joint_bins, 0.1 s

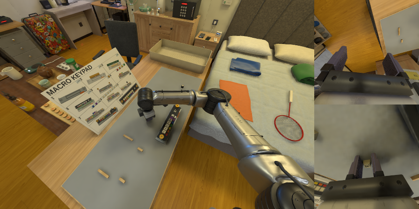R joints 69 34 -76 102 74 -95 158, 514 -140 25, 0 0 -100, -100 6 0, 26. L joints 159 74 -129 117 118 -108 41, 351 407 337, 0 0 -100, 0 -100 0, 94. Torso joints 281. Base. Head -30 54. Camera 223 -36 570, 51 -29 -81, -50 -87 0

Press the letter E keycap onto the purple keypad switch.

128 128 128 128 128 128 128 0 128 128 128 128 128 128 128 255 128 128 128 128 128 128
